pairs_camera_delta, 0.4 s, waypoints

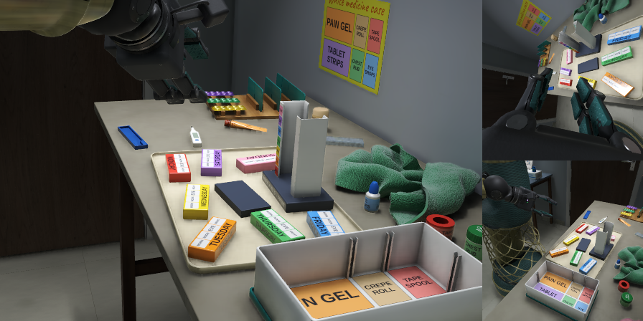R -70 -110 719, 20 19 96, -2 98 -19, 46. Camera 419, 5 -93 -36

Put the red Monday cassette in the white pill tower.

position x=-4 y=-20 z=+71 rotation rx=-16.6 ry=-6.1 rz=-28.7
